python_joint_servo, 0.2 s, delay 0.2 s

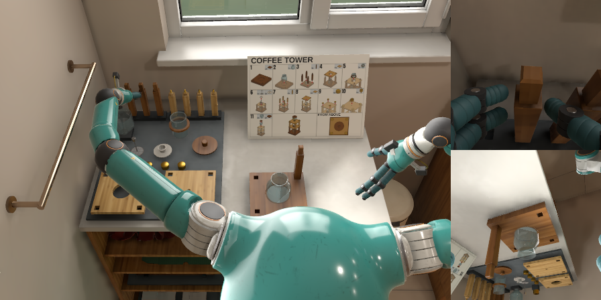R joints 58 94 7 139 -55 77 84, 328 -171 1037, 14 53 -84, -97 24 -1, 126, tips 0 -75 146, 12 74 147, -12 74 147. L joints 96 86 -86 49 -49 28 -116, 723 629 934, 81 5 -59, 7 -100 1, 32, tips 0 26 146, 12 -24 147, -12 -24 146. Torso joints 389. Base. Camera -471 95 1971, 67 10 -74, 11 -99 -4
right.servo_j([1.008, 1.644, 0.126, 2.420, -0.963, 1.344, 1.473])
right.gripper.move(0.126)
right.move_thumb(0.000, -0.075, 0.146)
right.move_index(0.012, 0.074, 0.147)
right.move_middle(-0.012, 0.074, 0.147)
left.servo_j([1.679, 1.500, -1.493, 0.857, -0.859, 0.492, -2.026])
left.gripper.move(0.032)
left.move_thumb(0.000, 0.026, 0.146)
left.move_index(0.012, -0.024, 0.147)
left.move_middle(-0.012, -0.024, 0.146)
torso.move(0.389)
base.move(0.000, 0.000, 0.000)

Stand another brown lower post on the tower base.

left.servo_j([1.679, 1.500, -1.495, 0.860, -0.863, 0.487, -2.022])
left.gripper.move(0.022)
left.move_thumb(0.000, 0.020, 0.146)
left.move_index(0.012, -0.019, 0.147)
left.move_middle(-0.012, -0.020, 0.146)
